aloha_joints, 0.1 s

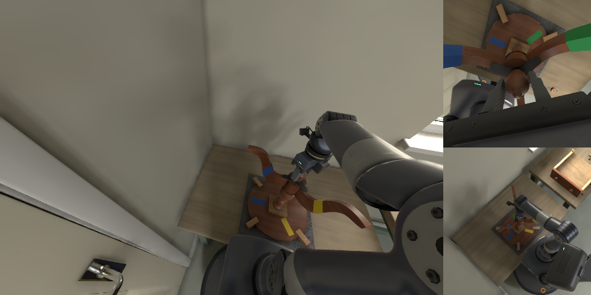R joints 5 5 104 0 72 -44, 369 -27 323, 0 0 -100, 63 -78 0, 44. Torso joints 461. Base. Camera 17 174 785, 65 18 -74, 26 -97 0
[0.086, 0.086, 1.808, -0.002, 1.250, -0.769, 0.40, 0.461, 0.000, 0.000, 0.000]

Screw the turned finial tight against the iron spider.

[0.084, 0.084, 1.811, -0.004, 1.248, -1.238, 0.40, 0.461, 0.000, 0.000, 0.000]
